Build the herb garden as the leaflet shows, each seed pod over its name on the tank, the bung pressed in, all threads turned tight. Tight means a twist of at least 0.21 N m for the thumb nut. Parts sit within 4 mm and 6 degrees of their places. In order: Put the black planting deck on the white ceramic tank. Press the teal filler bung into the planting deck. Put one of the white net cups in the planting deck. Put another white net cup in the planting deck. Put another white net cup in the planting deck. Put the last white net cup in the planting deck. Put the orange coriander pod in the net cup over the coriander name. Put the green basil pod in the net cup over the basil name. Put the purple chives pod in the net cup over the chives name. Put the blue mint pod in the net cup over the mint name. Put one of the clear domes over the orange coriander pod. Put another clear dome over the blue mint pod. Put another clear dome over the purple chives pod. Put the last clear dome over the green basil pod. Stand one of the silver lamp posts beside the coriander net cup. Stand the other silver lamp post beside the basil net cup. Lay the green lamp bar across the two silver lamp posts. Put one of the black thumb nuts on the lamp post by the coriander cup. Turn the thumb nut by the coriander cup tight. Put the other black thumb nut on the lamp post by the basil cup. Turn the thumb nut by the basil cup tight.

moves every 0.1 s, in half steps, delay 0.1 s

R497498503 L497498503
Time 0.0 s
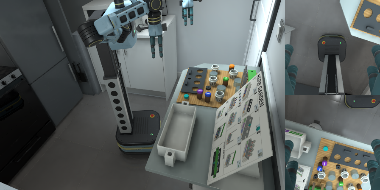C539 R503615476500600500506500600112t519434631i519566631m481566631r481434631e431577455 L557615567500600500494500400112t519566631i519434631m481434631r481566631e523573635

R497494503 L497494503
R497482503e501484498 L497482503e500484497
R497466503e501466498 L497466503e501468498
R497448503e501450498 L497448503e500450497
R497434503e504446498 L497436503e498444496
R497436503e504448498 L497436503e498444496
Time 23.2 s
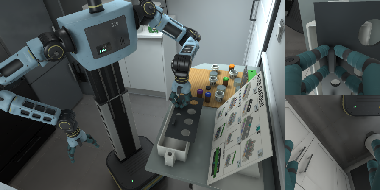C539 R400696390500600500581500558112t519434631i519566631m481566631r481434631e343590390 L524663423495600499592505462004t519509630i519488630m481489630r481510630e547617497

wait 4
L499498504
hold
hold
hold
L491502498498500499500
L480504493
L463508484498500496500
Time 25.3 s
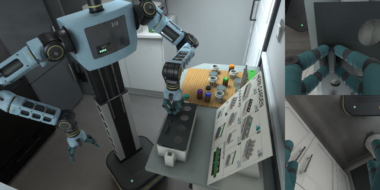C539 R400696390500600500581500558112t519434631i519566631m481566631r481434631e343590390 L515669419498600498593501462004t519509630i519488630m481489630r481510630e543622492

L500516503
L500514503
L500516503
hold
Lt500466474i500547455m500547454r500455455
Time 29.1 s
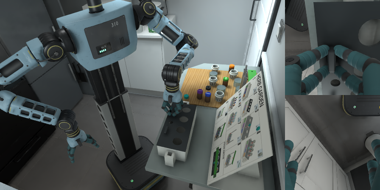C539 R400696390500600500581500558112t519434631i519566631m481566631r481434631e343590390 L514672419497600498593502463004t519509629i519488630m481489630r481510630e543622491

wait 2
L500502503500500500500t500473482i500540469m500540469r500462470
L500500503t500490496i500516493m500516493r500485493
Lt500501500i500499500m500499500r500501500
Lt500503500i500497500m500497500r500503500
L500498503t500505500i500496500m500495500r500505500
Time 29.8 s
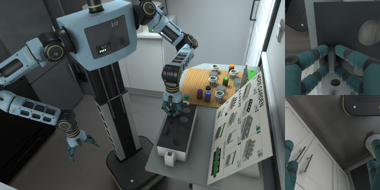C539 R400696390500600500581500558112t519434631i519566631m481566631r481434631e343590390 L514672419498600499593502463008t519511630i519486631m481487631r481512630e543622491

L500488503t500509500i500492500m500492499r500509500
L500472506t500509501m500493500
L509448521500506500500t500512501i500490500m500490500r500511500
L519434543500514500500r500508501
L534442574501526498500
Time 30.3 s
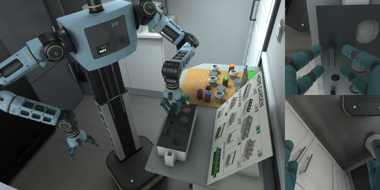C539 R400696390500600500581500558112t519434631i519566631m481566631r481434631e343590390 L515666420498600498592502461031t519523631i519476631m481477631r481523630e544621491

L544460599500534497500
L553484617501540498500r500502500
L556502622501542498500m500499500
L554516621503542497500
L551526615503540497500
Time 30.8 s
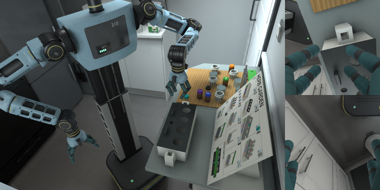C539 R400696390500600500581500558112t519434631i519566631m481566631r481434631e343590390 L525661441499600498579500439037t519527631i519473631m481473631r481527631e551610511

L546532600503536497500
L537536582501528498500
L525532556501520498500
L514526533
L505516515
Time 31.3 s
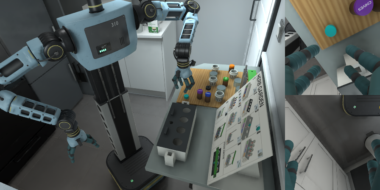C539 R400696390500600500581500558112t519434631i519566631m481566631r481434631e343590390 L533667459500600499564499423037t519527631i519473631m481473631r481527631e552591530

hold
hold
hold
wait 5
L500512506
L501528508500502500500
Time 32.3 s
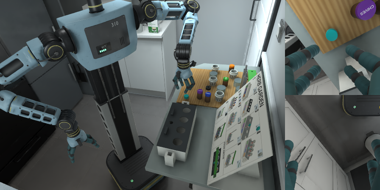C539 R400696390500600500581500558112t519434631i519566631m481566631r481434631e343590390 L534669460500600500563500423037t519527631i519473631m481473631r481527631e552590530

L501552508
L500568506
L500570503500500500500
L499562504
L497544503
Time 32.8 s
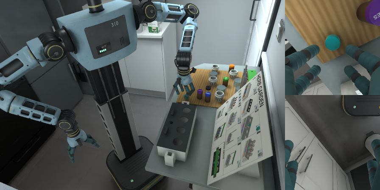C539 R400696390500600500581500558112t519434631i519566631m481566631r481434631e343590390 L534681461500600500563500422037t519527631i519473631m481473631r481527631e551595529

L497530503
L499516502
hold
hold
hold
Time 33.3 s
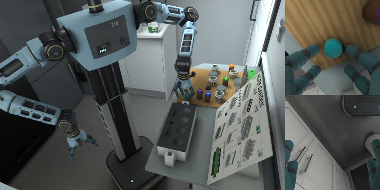C539 R400696390500600500581500558112t519434631i519566631m481566631r481434631e343590390 L534686461500600500563500422037t519527631i519473631m481473631r481527631e550599528

Lt500489500i500511500m500511500r500488500
hold
Lt500490500i500511500m500511500r500489500
Lt500489496i500518494m500518494r500482493
Lt500474485i500540475m500537476r500463475
Lt500464475i500550457m500544460r500456460
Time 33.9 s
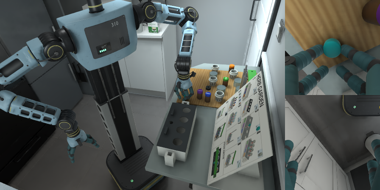C539 R400696390500600500581500558112t519434631i519566631m481566631r481434631e343590390 L534686461500600500563500422022t519518631i519480631m481486630r481514630e550599528

Lt500469480i500547464m500531473r500469473
Lt500467481i500549462m500533473r500468473
Lt499467480i500550459m500534471r500466471
Lt499466479i500551456m500535468r500465469
Li500551457
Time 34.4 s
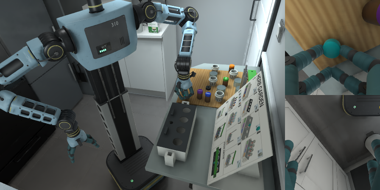C539 R400696390500600500581500558112t519434631i519566631m481566631r481434631e343590390 L534686461500600500563500422019t518516629i519481631m481495626r481504626e550599528

Li500550458m500535469r500466470
Lt501467480
Li500550459m500534470
L499496502t501467481r500467471
L497486500
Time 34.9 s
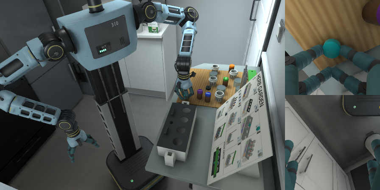C539 R400696390500600500581500558112t519434631i519566631m481566631r481434631e343590390 L534686461500600500563500422019t519516629i519481631m481495626r481504626e550599528

L493470496500502500500
L476446482500508500500i500549460m500533471r500467472
L458426466500516500500
L439416448500524500500t499468482m500533472
L430416432500528500500
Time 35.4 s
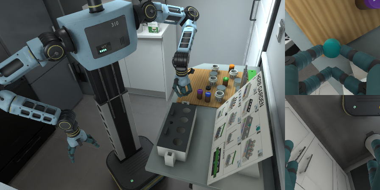C539 R400696390500600500581500558112t519434631i519566631m481566631r481434631e343590390 L530677457500600500559500419019t519516629i519481631m481495626r481504626e551599528

L426422418500532500500
L425428406500534500500t500468482i500548461r500468473
L430436397500538500500
L435446391500538500500
L443458382500540500500e487522349
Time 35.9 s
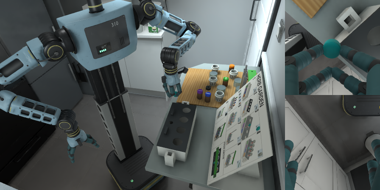C539 R400696390500600500581500558112t519434631i519566631m481566631r481434631e343590390 L516662441500600500540500408019t518516629i519481631m481495626r481504626e550613509

L451470376499540502500e492492350
L464488374499538502500e488476360
L474510377499536502500e477480380
L485536400497530500500
L492554430497522500500
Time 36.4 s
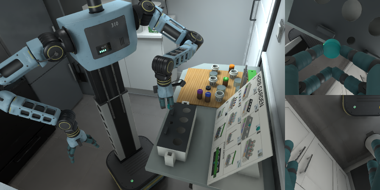C539 R400696390500600500581500558112t519434631i519566631m481566631r481434631e343590390 L506658412500600501510501401019t518516629i519481631m481495626r481504626e546614478

L499556462
L500544484
L503526497
hold
Lt500469483i500549460m500532473
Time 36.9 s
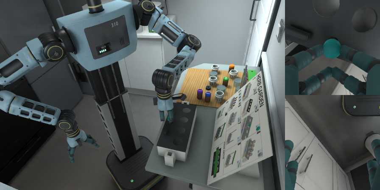C539 R400696390500600500581500558112t519434631i519566631m481566631r481434631e343590390 L505667404500600501503501400019t518516629i519481631m481495626r481504626e542615471

hold
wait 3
L502500504
L503500505
hold
hold
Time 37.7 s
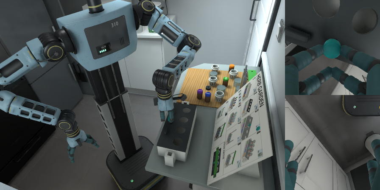C539 R400696390500600500581500558112t519434631i519566631m481566631r481434631e343590390 L505667404500600500503500400019t518516629i519481631m481495626r481504626e542615472

hold
L499502502
L500504500
L500506500
L502506501
L500508503
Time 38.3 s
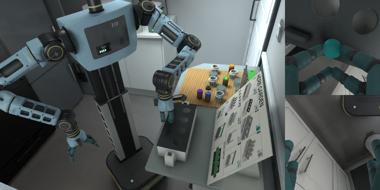C539 R400696390500600500581500558112t519434631i519566631m481566631r481434631e343590390 L505668404500600500503500400019t518516629i519481631m481495626r481504626e542615472

L500510503
L500510503
L500510503
L500512503t501469484i499548459
L500518503
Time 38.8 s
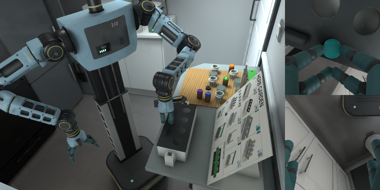C539 R400696390500600500581500558112t519434631i519566631m481566631r481434631e343590390 L505670404500600500503500400019t518516629i519481631m481495626r481504626e541616472

L502522504
L503526503
L503528503t499467482i499548459m500533472r500467472
L503530503t499465478i500547463m500533471
hold
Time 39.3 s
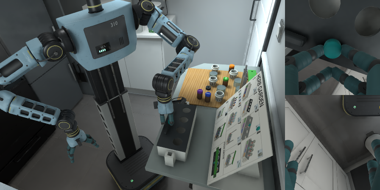C539 R399696390500600500581500558112t519434631i519566631m481566631r481434631e343590390 L505672404501600500503500400019t519517630i519482630m481495626r481504626e541616472

hold
L503524503i500548462m500534470r500466470
Lt499463477i500549459m500536467r500465468
L503516503t499463476i500550457m500536466r500464466
L503508503
L503500503
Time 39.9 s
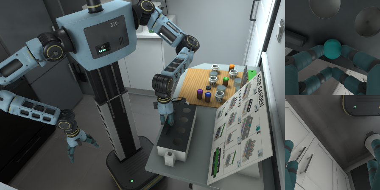C539 R399696390500600500581500558112t519434631i519566631m481566631r481434631e343590390 L505672404501600500503500400019t519517630i519482630m481495626r481504626e541616471

L502494504
L502490504
L500488503499502502500
L500488503t501464477i500550458m500536467r500465468
hold
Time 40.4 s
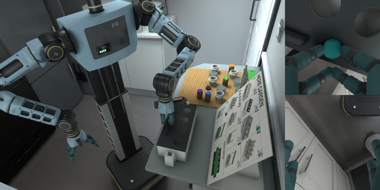C539 R400696389500600500581500558112t519434631i519566631m481566631r481434631e343590390 L505671404500600500503500400019t518517630i519482630m481495626r481504626e541616472

hold
Lt499464477i500549459m500535468
hold
Lt499465478r500466469
hold
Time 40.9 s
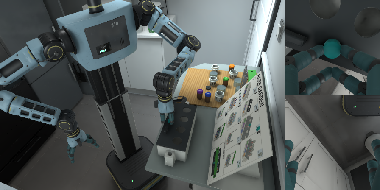C539 R400696390500600500581500558112t519434631i519566631m481566631r481434631e343590390 L505670404500600500503500400019t519517630i519482630m481495626r481504626e541616472

L500500503
L500506503
L500508503
hold
Lt500480491i500530485m500520487r500480487
L500498503t499500500i500499500m500501500r500501500
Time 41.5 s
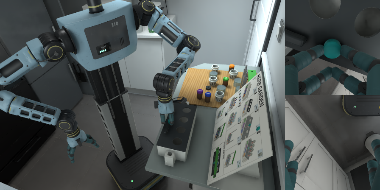C539 R400696390500600500581500558112t519434631i519566631m481566631r481434631e343590390 L505672404500600500503500400019t519517630i519482630m481495626r481504626e541616472

L500496503t500502500i500498500m500498500r500502500
Lt500504500i500496500m500496500r500504500
L500496503t500506500i500494500m500489502r500511502
Lt500508501i500494500m500486503r500514503
Lt500504501i500497501m500487504r500514504
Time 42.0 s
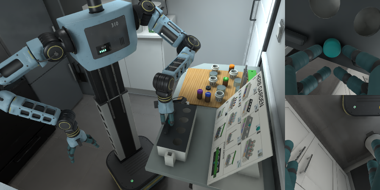C539 R400696390500600500581500558112t519434631i519566631m481566631r481434631e343590390 L505671404500600500503500400031t518523630i519476631m481488628r481512627e541616472

Lm500490503r500510503
L502492504i500501500
L502480504r500504501
L506460511t500501500i500499500m500496500r500504501
L516436522500502500500r500503500
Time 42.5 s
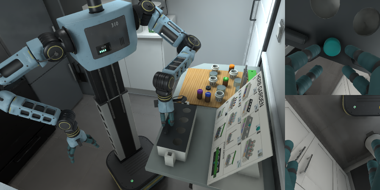C539 R400696390500600500581500558112t519434631i519566631m481566631r481434631e343590390 L505670404500600500503500400035t518526631i519474631m481476631r481524631e542616472

L534430543500504500500
L558442568500506500500
L578462588500508500500r500501500
L587478601502508501500
L590488604503508500500
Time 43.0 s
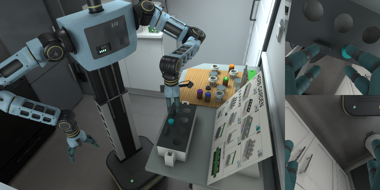C539 R400696390500600500581500558112t519434631i519566631m481566631r481434631e343590390 L514658413500600499500499400037t518527631i519473631m481473631r481527631e549610481

L590494604503508500500
L590500604503510500500
L590502604500510500500
L587506604500510500500
L587508604500508500500
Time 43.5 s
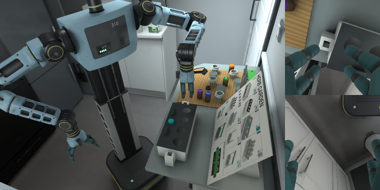C539 R400696390500600500581500558112t519434631i519566631m481566631r481434631e343590390 L535657437500600499493499400037t518527631i519473631m481473631r481527631e556600508

L589510603501508498500
L590510601501508498500
L587512601501508498500
L587514601503508500500
L587516601501508498500
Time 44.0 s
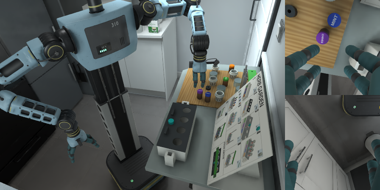C539 R400696390500600500581500558112t519434631i519566631m481566631r481434631e343590390 L554659458500600499486499401037t518527631i519473631m481473631r481527631e554584530

L587518601500510500500
L587520601500510500500
L586522600500508500500
L579524592501508498500
L568524580
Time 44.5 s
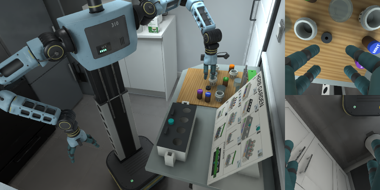C539 R400696390500600500581500558112t519434631i519566631m481566631r481434631e343590390 L571663477499600500480499402037t518527631i519473631m481473631r481527631e548571539

L553522561501506498500
L533520541
L517514523
L506508511
hold
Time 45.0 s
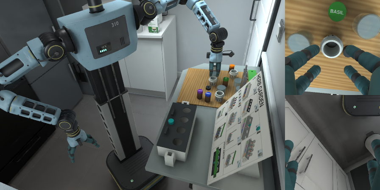C539 R400696390500600500581500558112t519434631i519566631m481566631r481434631e343590390 L582668489499600500477500403037t518527631i519473631m481473631r481527631e547569540

hold
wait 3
L496498499
hold
L496498499
hold
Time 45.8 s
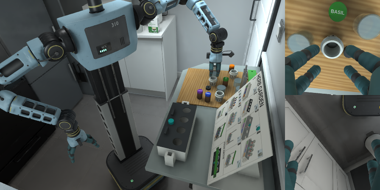C539 R400696390500600500581500558112t519434631i519566631m481566631r481434631e343590390 L582669489500600500477500403037t518527631i519473631m481473631r481527631e547569540

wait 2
L500514503
L500530503
L499546504
L500550503
L499544502498500499500
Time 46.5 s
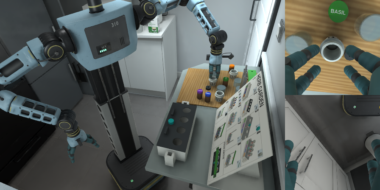C539 R400696390500600500581500558112t519434631i519566631m481566631r481434631e343590390 L582673489500600500477500403037t518527631i519473631m481473631r481527631e548571539

L499532502
hold
hold
hold
hold
